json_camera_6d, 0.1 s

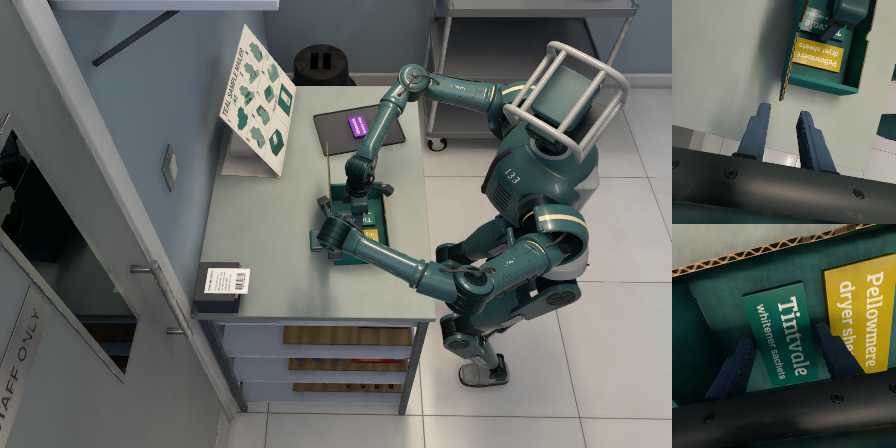R 65 -27 1743, 2 58 81, 5 81 -58, 62. L -5 51 1446, 0 14 99, 100 -5 1, 28. Base. Camera 1438, -1 -58 -82
{"right": {"position": [0.065, -0.027, 1.743], "rotation": [0.998, -0.054, 0.019, 0.055, 0.810, -0.584], "gripper": 0.062}, "left": {"position": [-0.005, 0.051, 1.446], "rotation": [-0.053, -0.988, 0.143, 0.999, -0.052, 0.011], "gripper": 0.028}, "base": [0.000, 0.000, 0.000]}

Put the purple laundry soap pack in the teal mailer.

{"right": {"position": [0.065, -0.042, 1.722], "rotation": [0.998, -0.054, 0.019, 0.055, 0.810, -0.584], "gripper": 0.062}, "left": {"position": [-0.004, 0.050, 1.446], "rotation": [-0.053, -0.988, 0.143, 0.999, -0.052, 0.011], "gripper": 0.028}, "base": [0.000, 0.000, 0.000]}
